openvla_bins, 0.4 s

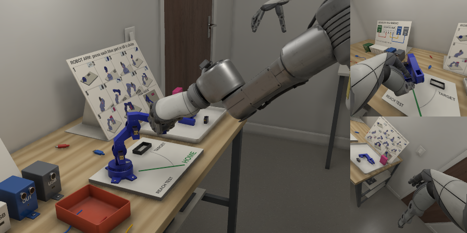R 399 -370 1617, 0 93 36, -98 -8 19, 104, tips 9 -10 133, 25 112 135, 6 113 135, -11 113 131. L -37 30 1012, -19 59 78, 95 -8 30, 4, tips 16 -36 133, 17 -62 135, 7 -49 67, -12 -47 60. Camera 545, 0 -93 -36

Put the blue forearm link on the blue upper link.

128 128 128 128 128 128 255 128 128 128 128 128 128 128 128 128 128 128 128 129 129 129 128 128 128 0 126 158 142 122 99 145 128 128 128 128 128 128
